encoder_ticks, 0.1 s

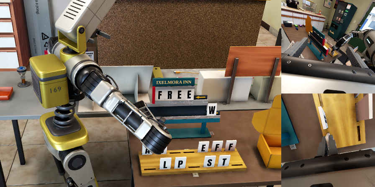R joints 45 65 -84 138 -144 83 101, 293 -238 869, 25 -11 -96, -40 -91 0, 6. L joints -2 33 53 137 -53 88 -21, 269 241 1222, 38 -92 -7, -92 -39 8, 110. Torso joints 474. Base. Camera -347 -1195 1804, 45 74 -50, 87 -50 4
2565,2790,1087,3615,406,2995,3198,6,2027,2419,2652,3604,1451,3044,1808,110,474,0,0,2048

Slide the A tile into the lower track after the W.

2600,2798,1087,3640,441,3015,3200,0,2024,2414,2652,3604,1449,3047,1803,110,476,0,0,2048
